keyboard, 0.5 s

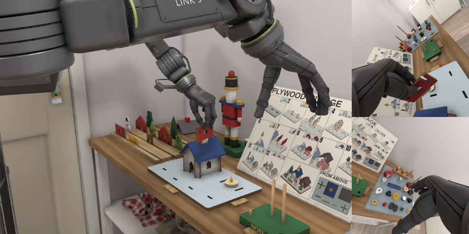R 177 163 602, 0 100 0, 98 0 21, 81, tips 13 -10 103, 18 89 104, 3 90 105, -11 90 102, -24 88 86. L 71 322 1060, 12 99 5, -79 6 61, 1, tips 13 -33 104, 20 -47 105, 5 -47 105, -8 -35 47, -18 -35 43. Base. Camera 1280, -1 27 96, 100 4 0

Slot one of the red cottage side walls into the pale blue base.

L> d39 f44 s22 e8 x1
